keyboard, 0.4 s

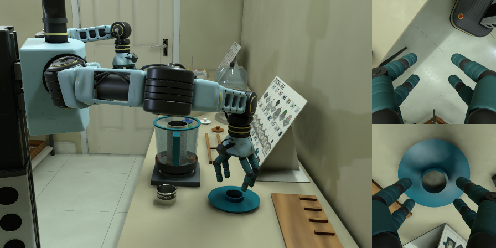R 148 454 916, 0 100 0, -76 0 65, 62, tips 19 -39 131, 19 39 131, -19 39 131, -19 -39 131. L -241 313 1467, 6 100 -6, -74 0 -67, 48, tips 19 32 131, 19 -32 131, -19 -31 131, -19 31 131. Base. Camera 521, 1 31 95, 100 -2 0

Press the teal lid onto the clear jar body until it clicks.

R> f4 x1 L> a12 r5 w9 i1 q3 j1
